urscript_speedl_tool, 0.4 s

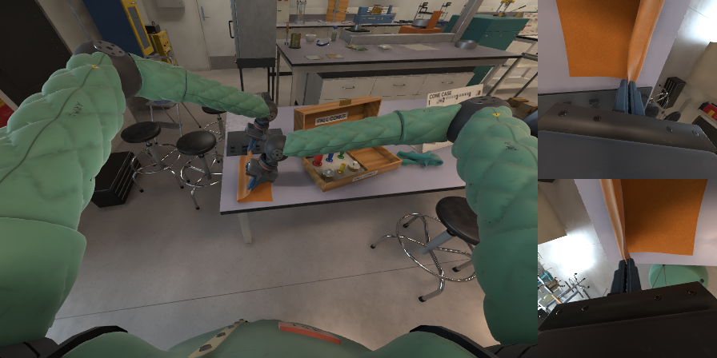R -72 535 467, -49 87 -4, 87 49 8, 2. L -91 540 722, -41 91 -4, -91 -41 -8, 2. Base. Head 0 46. Camera 619, 0 72 69, 100 0 0

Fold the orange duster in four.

speedl(in_tool([-0.001, 0.101, 0.016, 0.43, 0.00, 0.00]), a=5) # right
rq_move(255) # right
speedl(in_tool([0.001, -0.090, 0.026, -0.23, -0.01, -0.01]), a=5) # left
rq_move(255) # left
set_base([0.000, 0.000, 0.000])
set_head([0.00, 0.00])
